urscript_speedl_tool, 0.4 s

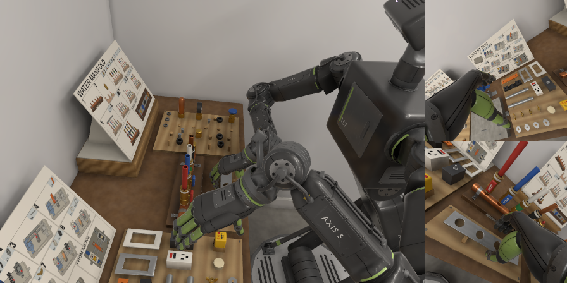R 110 785 716, 0 100 1, -100 0 4, 56, tips 15 12 124, 21 82 125, 4 82 125, -12 83 122, -28 84 109. L 36 522 355, 0 100 0, 100 0 8, 96, tips 15 12 123, 21 -106 124, 4 -106 125, -13 -107 122, -28 -104 102. Base. Camera 1635, 5 64 77, 100 -8 0

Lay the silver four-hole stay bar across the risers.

speedl(in_tool([0.001, 0.001, 0.045, 0.00, 0.02, 0.03]), a=5) # right
rq_move(107) # right
set_thumb([0.000, 0.000, 0.000]) # right
set_index([0.000, 0.000, 0.000]) # right
set_middle([0.000, 0.000, 0.000]) # right
set_ring([0.000, 0.000, 0.000]) # right
set_little([0.000, 0.000, 0.000]) # right
speedl(in_tool([0.000, 0.000, 0.000, 0.00, 0.00, 0.00]), a=5) # left
rq_move(0) # left
set_thumb([0.000, 0.000, 0.000]) # left
set_index([0.000, 0.000, 0.000]) # left
set_middle([0.000, 0.000, 0.000]) # left
set_ring([0.000, 0.000, 0.000]) # left
set_little([0.000, 0.000, 0.000]) # left
set_base([0.000, 0.000, 0.000])
